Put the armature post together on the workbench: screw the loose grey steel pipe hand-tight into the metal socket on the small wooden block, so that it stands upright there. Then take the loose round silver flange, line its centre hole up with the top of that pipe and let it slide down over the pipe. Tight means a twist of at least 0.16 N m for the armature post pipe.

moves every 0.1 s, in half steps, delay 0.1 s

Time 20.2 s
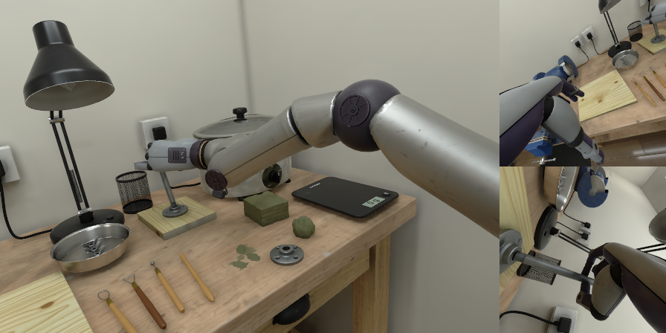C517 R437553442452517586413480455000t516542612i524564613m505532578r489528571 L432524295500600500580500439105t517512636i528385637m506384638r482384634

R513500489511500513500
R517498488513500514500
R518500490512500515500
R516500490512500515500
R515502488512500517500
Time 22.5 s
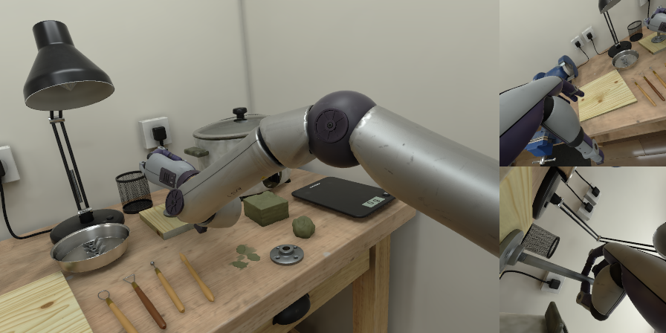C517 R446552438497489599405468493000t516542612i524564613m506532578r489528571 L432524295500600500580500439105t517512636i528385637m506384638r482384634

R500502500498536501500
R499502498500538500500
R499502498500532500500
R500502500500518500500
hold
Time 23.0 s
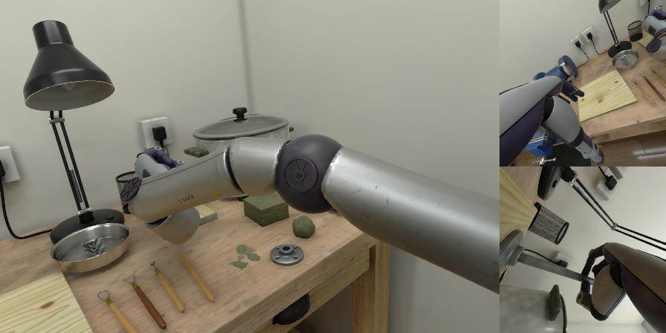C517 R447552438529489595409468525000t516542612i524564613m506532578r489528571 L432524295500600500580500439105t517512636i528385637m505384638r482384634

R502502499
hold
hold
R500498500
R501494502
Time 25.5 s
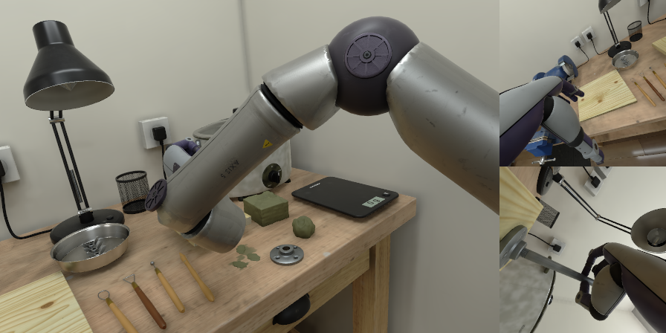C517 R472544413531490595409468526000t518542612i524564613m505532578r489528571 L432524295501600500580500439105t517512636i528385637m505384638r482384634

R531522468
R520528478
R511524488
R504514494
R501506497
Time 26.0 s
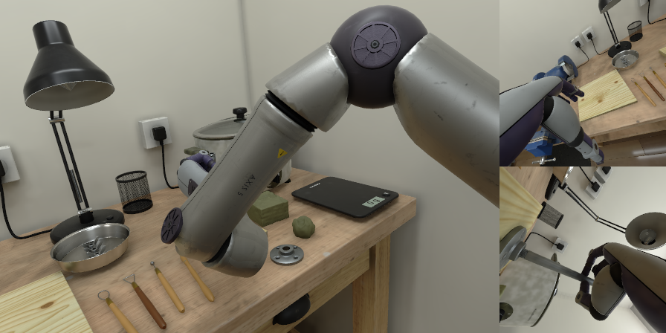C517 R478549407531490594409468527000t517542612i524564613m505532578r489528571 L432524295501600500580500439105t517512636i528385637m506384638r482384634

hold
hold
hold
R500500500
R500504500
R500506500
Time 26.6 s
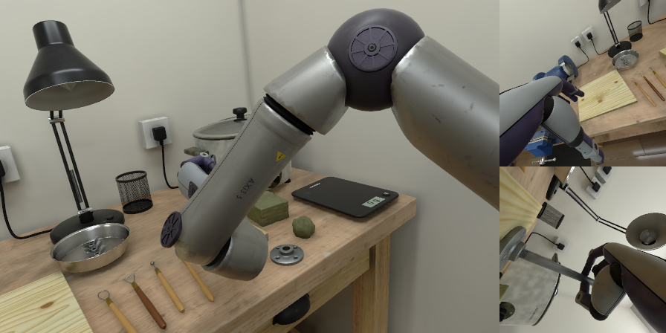C517 R478550406532490594409468527000t517542612i524564613m506532578r489528571 L432524295500600500580500439105t517512636i528385637m506384638r482384634

R500506500
R500504500
R501506502
R501506502
R500498500
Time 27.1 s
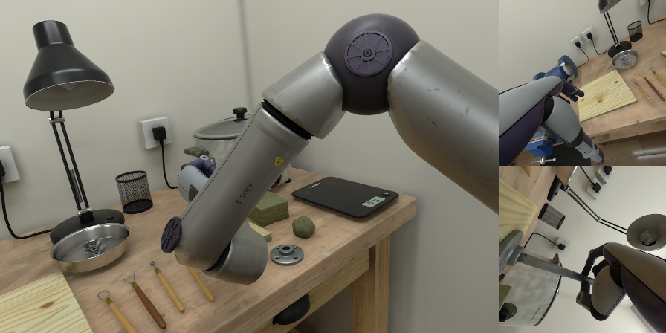C517 R478552406532490594409468527000t516542612i524564613m506532578r489528571 L432524295500600500580500439105t517512636i528385637m505384638r482384634

hold
hold
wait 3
R501502502
R501504502
hold
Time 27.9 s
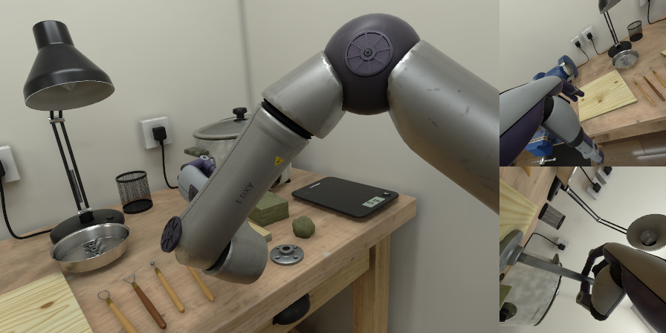C517 R478552406532490594409468527000t516542612i524564613m505532578r489528571 L432524295500600500580500439105t517512636i528385637m505384638r482384634

hold
R500498500
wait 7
R500500500t503510493i500494497
Rt501503498i500498499
Rt500499500i500501500
Rt500498500i500501500
Rt500498501i500502500
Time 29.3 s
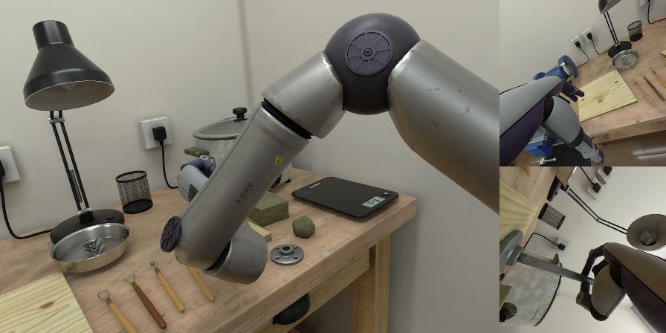C517 R478552406532490594409468527000t516541612i524565613m505532578r489528571 L432524295500600500580500439105t517512636i528385637m505384638r482384634

Rt500497500i500503500
hold
hold
Rt500497500m500501508r500501507
Ri500499501m500502510r500501510
Rt501498500m500502510r500502511
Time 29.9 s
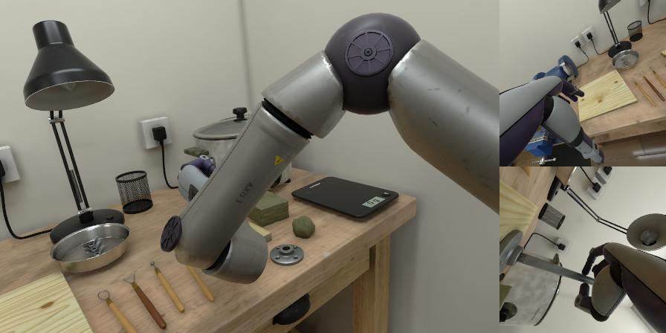C517 R478552406532490594409468527000t516536612i525568613m505532582r489528574 L432524295500600500580500439105t517512636i528385637m506384638r482384634

Rm500503510r500502510
Rt501499500m500503509r500502508
R500496500t500496500i500503500m500502508
R500484500t500492502i501508500
R502468499i501508500
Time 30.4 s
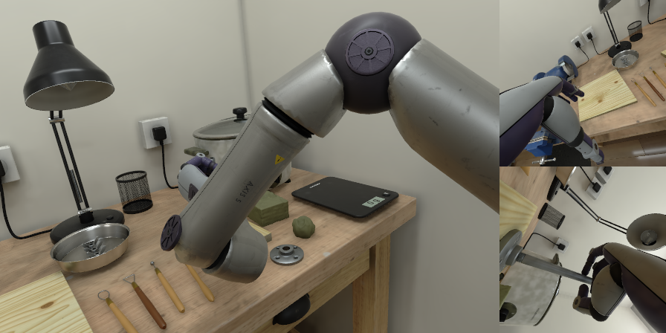C517 R478551406532490594409468527003t517533612i525569614m506536597r489530587 L432524295500600500580500439105t517512636i528385637m505384638r482384634

R502450499499494503500t500495501
R501438502494486508500
R501450502486476515500
R503472501480466522500
R503484501477460527500
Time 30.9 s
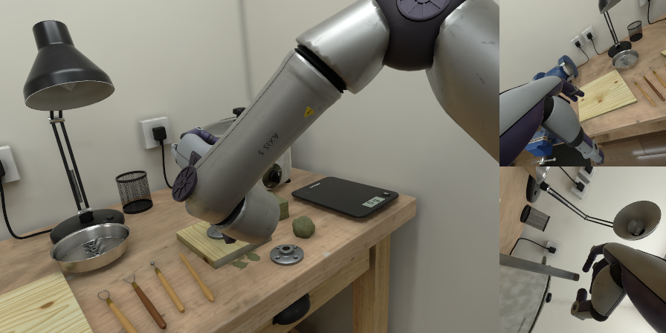C517 R478539407519499598409462517013t517526614i525576614m505536598r489531588 L432524295501600500580500439105t517512636i528385637m505384638r482384634

R501488502474460528500
R501490502469462527500
R503490503467464528500
R501490504465464527500
R501490504462466526500
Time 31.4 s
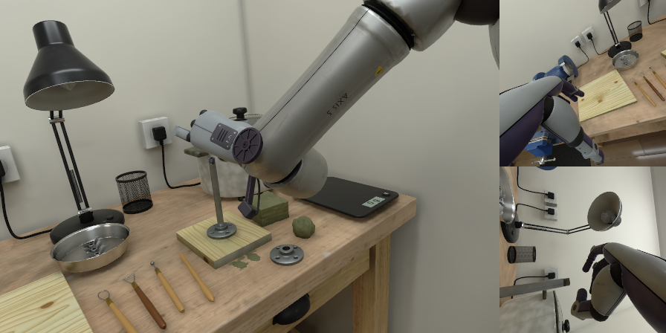C517 R477537407481526594419441500013t517526614i525576614m505536598r489531588 L432524295501600500580500439105t517512636i528385637m505384638r482384634

R501490504460470524500
R501490502455472524500
R499490503454474520500
R499490503453476516500
R499490503453480510500
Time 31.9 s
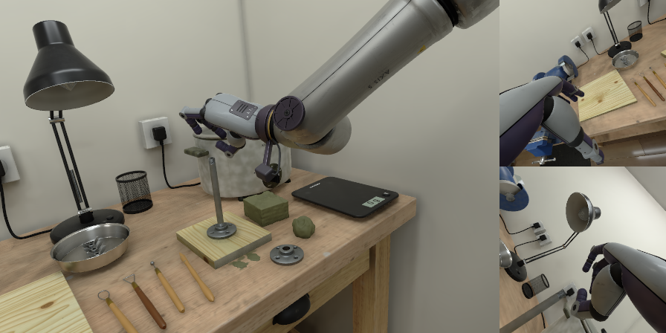C517 R475536406450553568432427508013t517526614i525576614m505536598r489531588 L432524295501600500580500439105t517512636i528385637m506384638r482384634

R501490502454484501500
R498496501457488487500
R498498501464492474500
R497500499475494471500
R499502496485492474500
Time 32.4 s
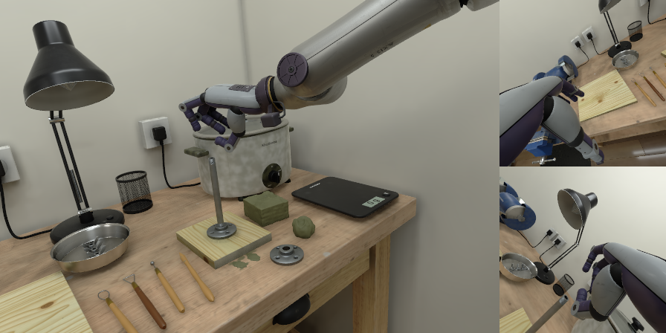C517 R475535406452580537423441527013t517526614i525576614m506536598r489531588 L432524295500600500580500439105t517512636i528385637m505384638r482384634

R500506500486496473500
R501506502484500472500
R498510501481504469500
R498512501474508469500
R500514500469522472500
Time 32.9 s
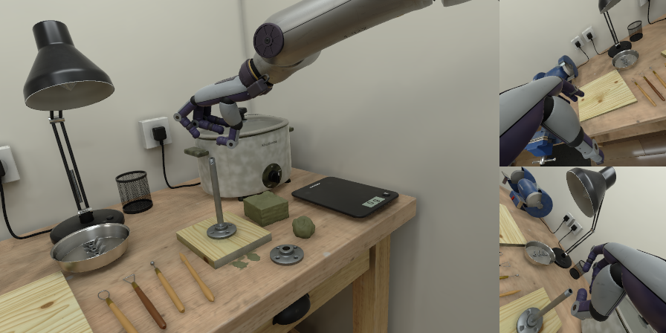C517 R476538405476595522411470534013t517526614i525576614m505536598r489531588 L432524295500600500580500439105t517512636i528385637m506384638r482384634

R502516499471536478500
R502516499476544485500
R502514499481546488500
R499512498486546490500
R499510498491540492500
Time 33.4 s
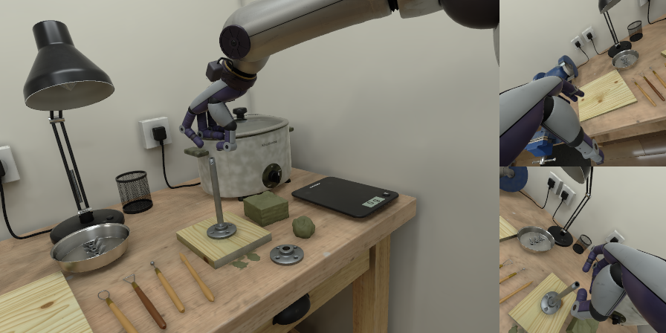C517 R478542404497600503427496569013t517526614i525576614m506536598r489531588 L432524295500600500580500439105t517512636i528385637m505384638r482384634

R502506499496530495500
R500504500499518496500
R500502500499508498500
hold
hold
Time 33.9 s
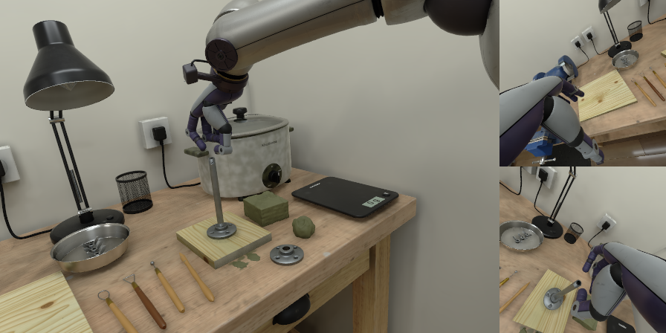C517 R478543404500600500443500582013t517526614i525576614m505536598r489531588 L432524295500600500580500439105t517512636i528385637m506384638r482384634

R500500500500492500500
R498502501500482500500
R498502501500470500500
R498502501500458500500
R499502503500450500500
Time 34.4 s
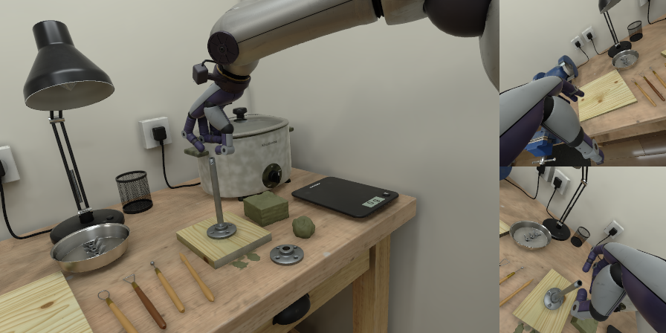C517 R478544404501600500429500571013t517526614i525576614m505536598r489531588 L432524295500600500580500439105t517512636i528385637m506384638r482384634

R499502503500446500500
R498500501500446500500
R498500501500446500500
R498504501500444500500
R498508501500442500500
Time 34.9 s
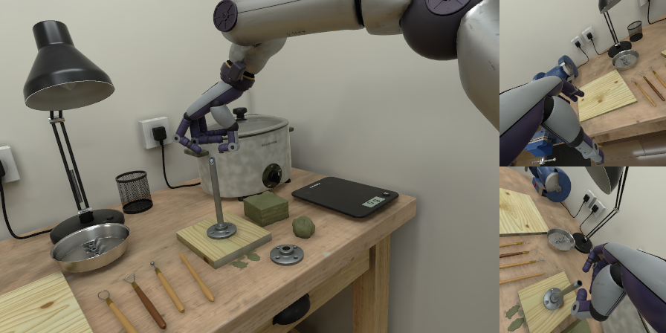C517 R477544404501600501404500527013t517526614i525576614m506536598r489531588 L432524295500600500580500439105t517512636i528385637m506384638r482384634

R497514499500450500500
R500522500498460501500t500502499i500497500
R502528499497474499500t500504499i499495500
R500534500499484498500t500505499
R500526500500490500500t500503500i500499500
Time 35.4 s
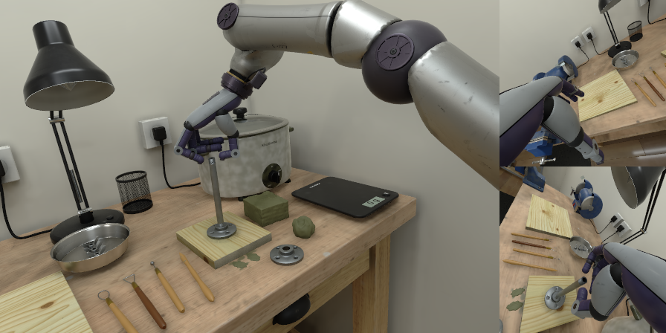C517 R477549404500600500401500489009t517529613i525572614m506536598r489531588 L432524295500600500580500439105t517512636i528385637m506384638r482384634

R501516502500494500500t501503499i500497498m500500499r500500499
R500508500t500499500i500499500m500501500r500500501
Rt500500499i500498500r500500501
Rt500504499i499495498m500499497r500499497
Rt500501500i500499500m500500501r500501500
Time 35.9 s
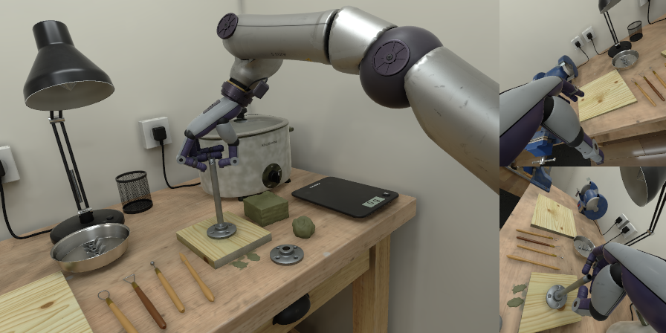C517 R477552404500600501401500485006t517531612i525570614m506537598r489530588 L432524295500600500580500439105t517512636i528385637m505384638r482384634

Rt500501501i500499501m500500501r500500501
Rt500503501i500497502
Rr500500501
Rt500504500i500495500
Rt500504500i500495500
Ri500497500
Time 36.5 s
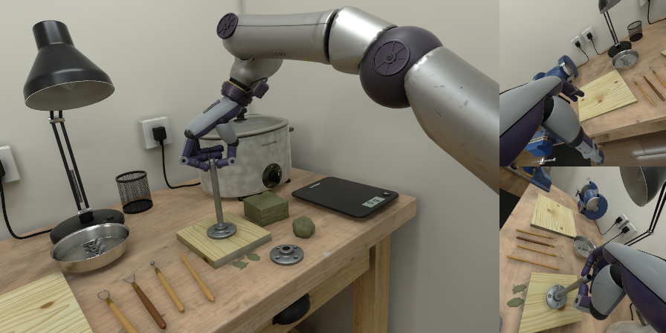C517 R477552404500600501401500485000t518537613i524564614m505536598r489531588 L432524295500600500580500439105t517512636i528385637m506384638r482384634

Rt500499499i500499499
Rt500501498i500497497m500499497r500499497
Rt501504497i500494495m500498495r500498495
Rm500498495
Rt500506498i499493497m500498495r500499495
Rm500498495r500499495
Ri499493496m500498495r500499495
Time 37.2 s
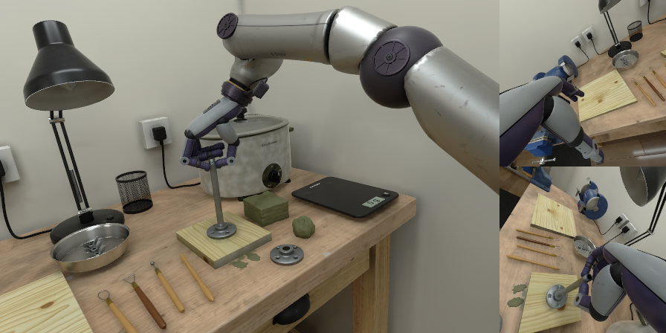C517 R477552404500600501401500485000t518538613i524562614m506534593r489529583 L432524295500600500580500439105t517512636i528385637m506384638r482384634

Rm500498495r500499495
Rm500499495r500499495
Rm500499495r500499495
R501502502498502501500m500499495r500500495
R501504502498508501500
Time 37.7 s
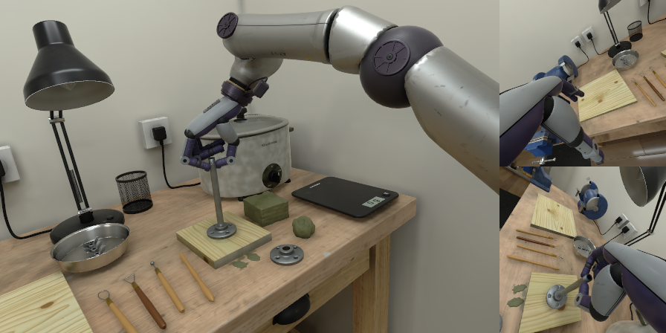C517 R477552404500600501401500485000t517538613i524562615m506532585r489527575 L432524295500600500580500439105t517512636i528385637m505384638r482384634

R501504502498522501500m500500496r500501497
R501506502498540501500
R503506503500558500500
R505506502500572500500
R504506501500576500500
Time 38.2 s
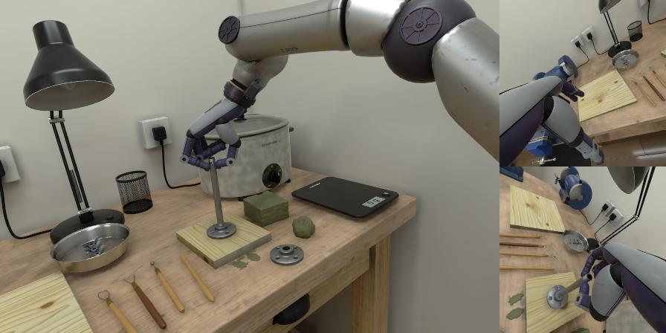C517 R477552404500600499401500515000t517539613i524563614m505531580r489528571 L432524295501600500580500439105t517512636i528385637m505384638r482384634

R504504499500570500500
R504504499500566500500
R502504499500568500500
R501506497502572499500
R503506497502574499500
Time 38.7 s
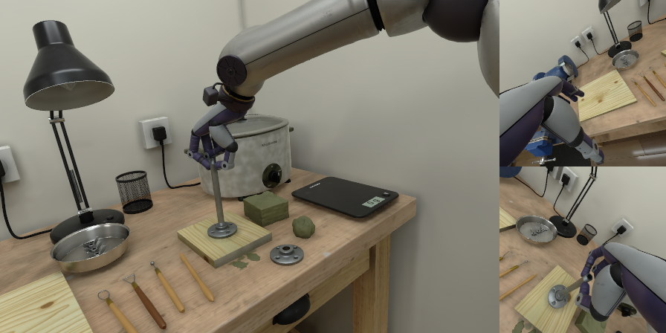C517 R478553404500600498432501573000t516539613i524563614m505531580r489528571 L432524295501600500580500439105t517512636i528385637m506384638r482384634

R503506497500582500500
R503506497500594500500
R501506496502600499500
R501506496501602497500
R502506495499584498500
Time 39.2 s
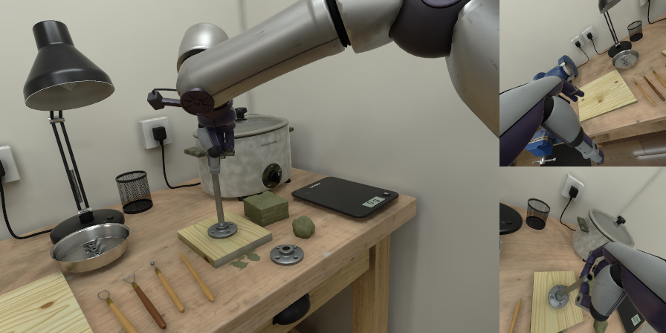C517 R478552404498600500507500600000t516539613i524563614m506531580r489528571 L432524295500600500580500439105t517512636i528385637m506384638r482384634

R502506495499560498500t502504498m500501499
R501506497499536498500t501502499i500497498m500500499
R499506498499520496500t499500500i500501500m500500501
Rt500499500i500501500m500500501
R499506498501498497500t500497500i500502500
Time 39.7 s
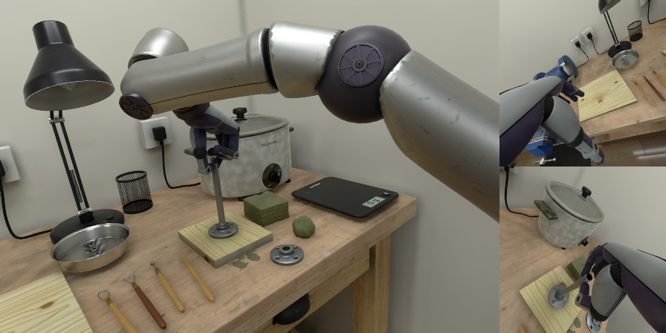C517 R479552403499600500554500584000t517539613i524563614m506532579r489528571 L432524295500600500580500439105t517512636i528385637m505384638r482384634

R500502500502482499500t500497501i500502500
R500498500500464500500t500495500i500504500
R501496504500440500500i500505500m500501509r500500508
R499496504501416502500m500502513r500501510
R499496504501402502500t501499500i500501500m500500510r500502510
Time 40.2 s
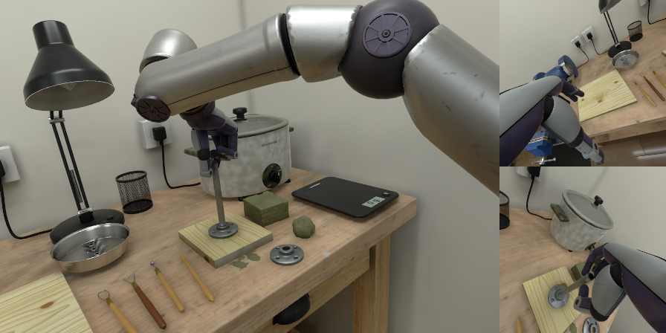C517 R478553403500600500531500595000t516533613i525568614m505532581r489528572 L432524295501600500580500439105t517512636i528385637m506384638r482384634

R499498503501400502500m500504511r500502510
R497498503501408502500m500505511
R497498503501416502500m500506510r500501505
R497498503501424502500m500504507
R499496503501430502500
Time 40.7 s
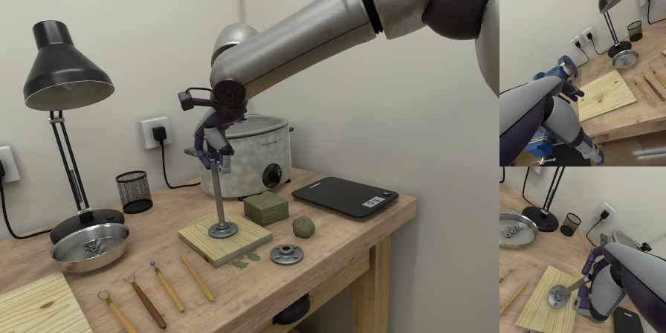C517 R478553404500600500445500584004t517532613i525569614m506537599r489530587 L432524295501600500580500439105t517512636i528385637m505384638r482384634

R499498503500434500500r500500501
R497500503500434500500m500499499
R496502501500428500500m500498497
R497500499500422500500
R497500497500428500500t500505500i500495500m500499497
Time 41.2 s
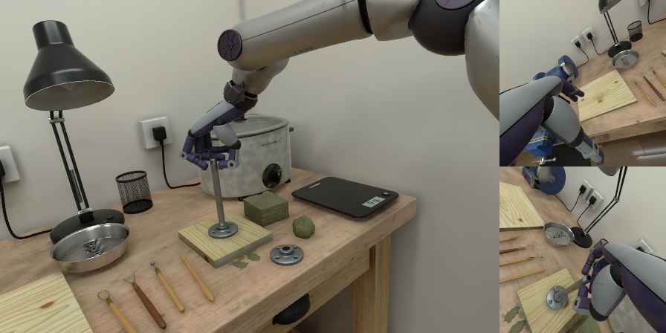C517 R477553405500600500405500532005t517532613i525569614m506538601r489530588 L432524295500600500580500439105t517512636i528385637m505384638r482384634

R497500499497442499500
R499502498497460499500i500495500
R499504498499478498500t500498500i500495500
Ri500495500
R502504499497502499500i500495500
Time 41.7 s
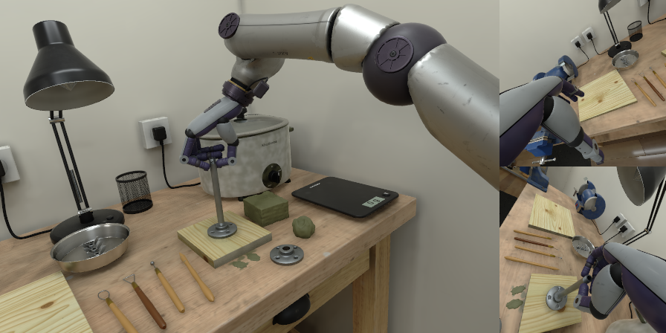C517 R477552404499600500401499486000t517536613i524563614m505537598r489530588 L432524295500600500580500439105t517512636i528385637m505384638r482384634

R502504499497514499500t500501499i500499499m500499499r500500499
R503504501500530500500t500504498i500498497m500498496r500499496
R503502501500550500500t501506498i500497497m500498495r500498495
R504500501500566500500i500496497m500498495r500499495
R504502501500574500500m500498495r500499495
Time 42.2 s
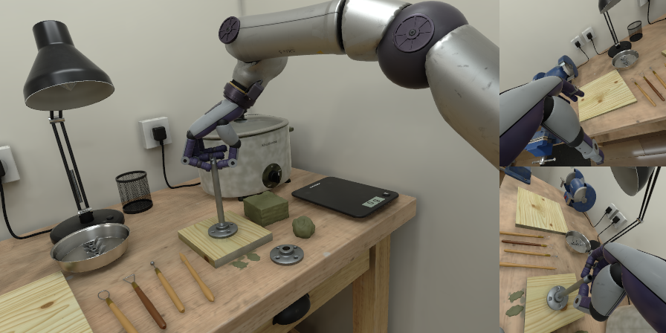C517 R477553404500600499400500509000t517536612i524561614m506535595r489530585 L432524295501600500580500439105t517512636i528385637m505384638r482384634

R504502499500574500500t500503498m500498495r500499495
R501502497502570499500m500498495r500499495
R501502497502568499500m500499495r500499495
R501502497501570502500m500499495r500499495
R501502497500572500500m500499495r500499495
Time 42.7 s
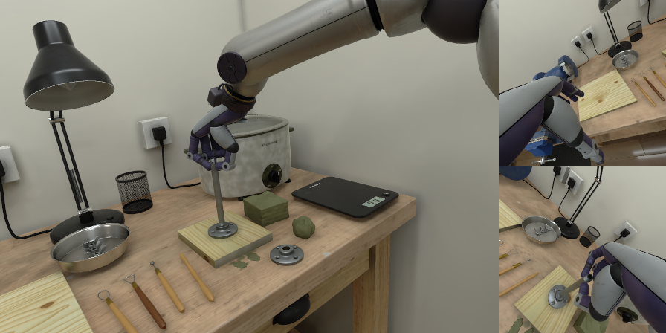C517 R478553404500600499427501569000t517538612i524562614m505533588r489528577 L432524295501600500580500439105t517512636i528385637m506384638r482384634

R501502497502578499500m500499495r500500495
R501502497502590499500m500499495
R501502496500598500500
R501502496499602498500m500501497
R501504496501594497500
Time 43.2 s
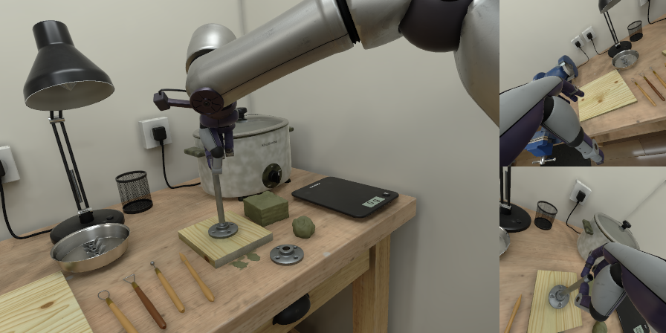C517 R478553404498600499498501600000t517538612i524562614m505531580r489528571 L432524295500600500580500439105t517512636i528385637m506384638r482384634

R501504496501570497500
R501504496501548497500t501501500i500496498
R501504496499526498500t500501500i500499500m500499500
R499504498499512498500t500499500i500501500
R499502498499502498500t500498501i500501500
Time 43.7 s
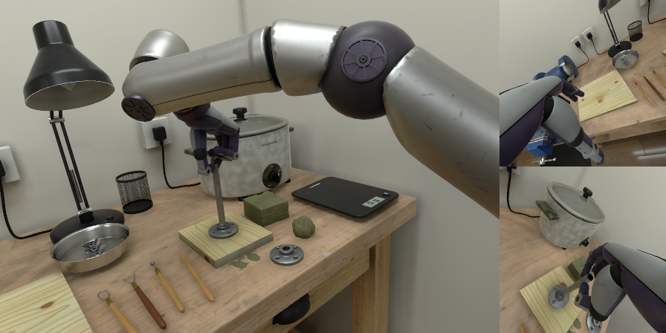C517 R479553403499600500553500585000t517538613i524563614m506532579r489528571 L432524295500600500580500439105t517512636i528385637m506384638r482384634

R500502500499492498500t500497500i500502500
R500500500502474499500t500497501i500502500
R501498502502454499500t500496501i501506500m500501506r500500505
R501494504500428500500t500497500i501506500m500502510r500501510
R499496504500408500500i500504500m500504512r500501512
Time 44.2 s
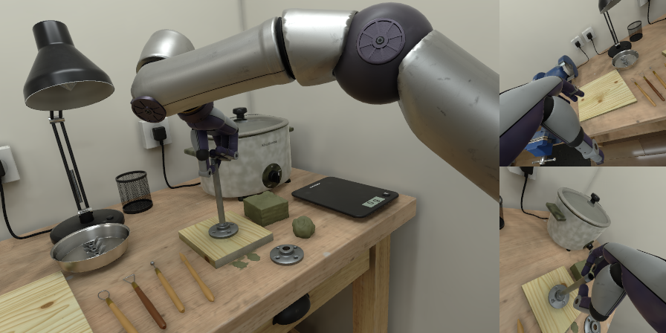C517 R479553403500600501537499593000t517534614i524566614m506531580r489528572 L432524295501600500580500439105t517512636i528385637m506384638r482384634

R499496503501400502500t500500499i500501500m500504514r500502510
R499498503501402502500i500499500r500502507
R499498503501410502500m500502509r500502505
R497498503501422502500m500502506
R497498503501428502500m500502505
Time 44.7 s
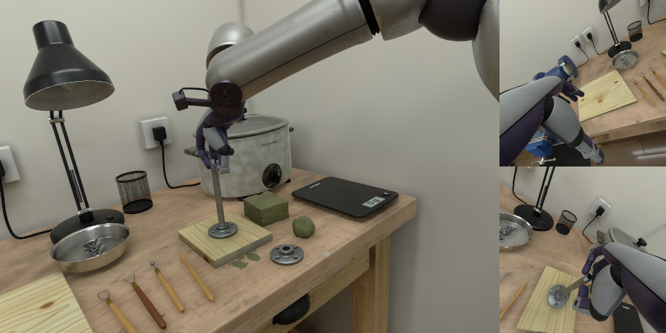C517 R478553404501600500452500588004t517533613i525570614m505536597r489530586 L432524295501600500580500439105t517512636i528385637m505384638r482384634

R497500503501430502500
R497500503500432500500
R499500503500432500500m500500499
R497500499500424500500m500499498
R496500499500422500500t500503500i500497500m500499497
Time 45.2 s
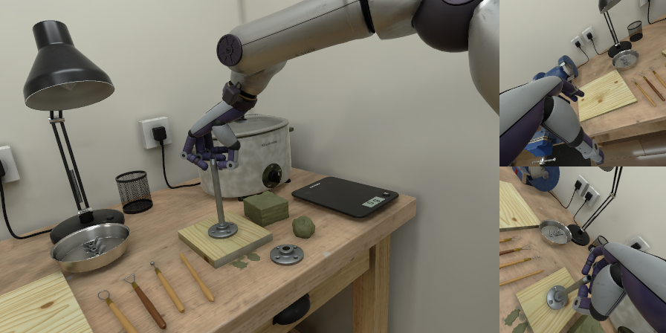C517 R478553405500600500408500539004t517533613i525569614m506537601r489531588 L432524295500600500580500439105t517512636i528385637m505384638r482384634

R496500499498434501500t500505500i500495500
R499500498497452499500i500495500
R501502497499472498500t500499500i500495500
R502504499499486498500i499495500
R502502499497494499500i499495500
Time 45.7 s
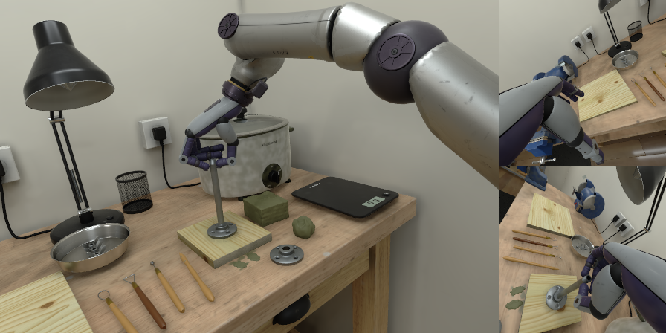C517 R477552404499600500401499487000t517536613i524564614m506537599r489531588 L432524295500600500580500439105t517512636i528385637m506384638r482384634

Rt500500499i500499498
Rt500504498i500498497m500499497r500499497
Rt501506498i500496496m500498495r500498495
Rt501506498m500498495
Ri499495497m500498495r500499495
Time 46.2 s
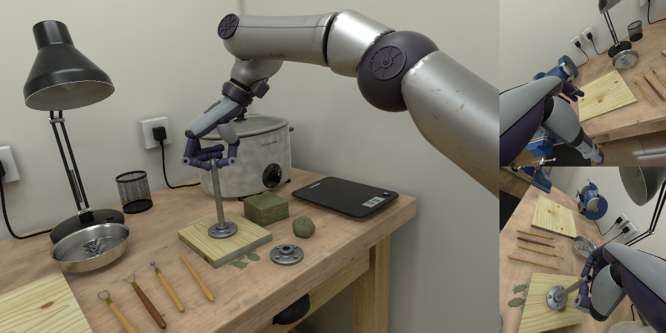C517 R477553404500600499401500485000t517536612i524562613m506536596r489530585 L432524295500600500580500439105t517512636i528385637m506384638r482384634

R497500499500502500500t500501499i500497498m500498495r500499495
R497500499502506499500i500496498m500498495r500499495
R500500500502516499500t500501499i500495498m500498495r500499495
R500502500500532500500i500496498m500499495r500499495
R501502502500550500500t500501499m500499495r500500496
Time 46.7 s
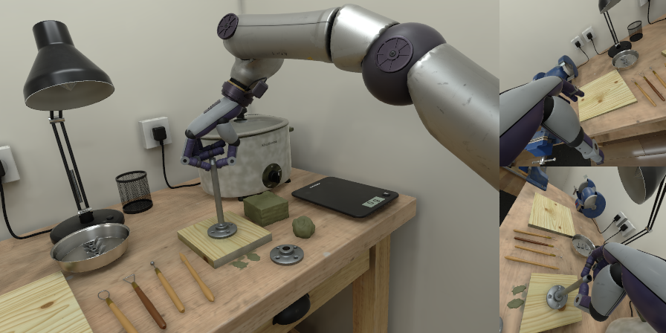C517 R477552404500600500400500491000t517537613i524562614m506532588r489528578 L432524295500600500580500439105t517512636i528385637m506384638r482384634

R503502501500566500500m500500496r500501497
R504504501500574500500t500502498i499495497m500500496r500501497
R504502499500574500500t501503498m500500496
R502502499502570499500i500494496r500500498
R502502499503568501500t501504498m500500498
